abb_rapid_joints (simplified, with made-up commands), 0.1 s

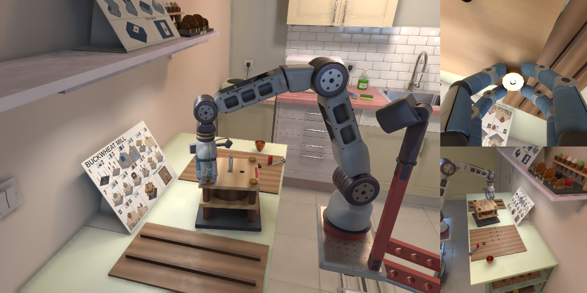R joints -19 19 92 0 69 -102, 819 173 196, 0 0 -100, -51 86 0, 19, tips 18 -17 147, 18 18 147, -18 18 147, -18 -18 147. Torso joints 338. Base. Camera 552 1035 746, 22 -88 -43, -97 -25 1
MoveAbsJ [-18.7,19.1,92.0,-0.1,68.8,-102.1], v10, fine, tool0;
g_MoveTo 19.5;
Set_thumb [18.3,-17.3,146.7];
Set_index [18.4,18.2,147.1];
Set_middle [-18.4,17.8,146.8];
Set_ring [-18.4,-17.9,146.9];
Set_torso [337.6];
Set_base [0.0,0.0,0.0];

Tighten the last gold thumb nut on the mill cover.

MoveAbsJ [-18.6,19.1,92.0,0.0,68.8,-134.0], v10, fine, tool0;
g_MoveTo 18.2;
Set_thumb [18.3,-16.2,146.7];
Set_index [18.4,16.7,147.1];
Set_middle [-18.4,16.7,146.7];
Set_ring [-18.4,-16.8,146.9];
Set_base [0.1,-0.1,0.0];
